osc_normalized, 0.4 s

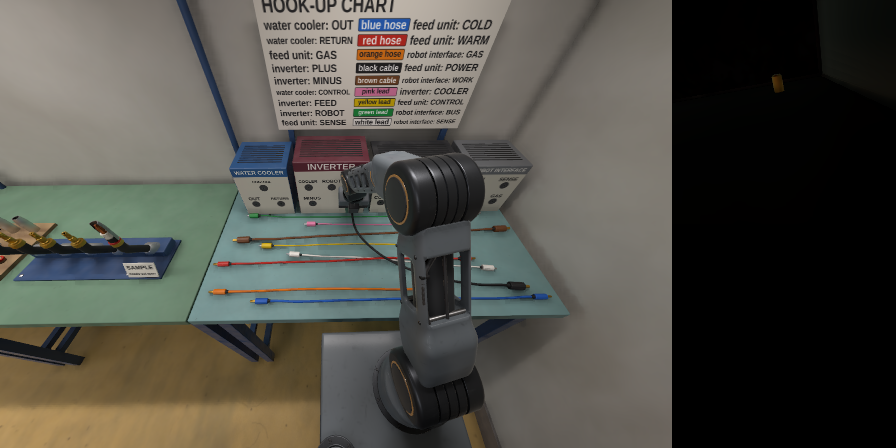R 575 92 62, 37 -1 -93, -2 -100 0, 22. Base. Camera 15 164 628, 65 -2 -76, -3 -100 0

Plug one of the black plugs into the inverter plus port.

[0.014, -0.001, 0.001, 0.000, 0.000, 0.000, 0.99, 0.000, 0.000, 0.000]
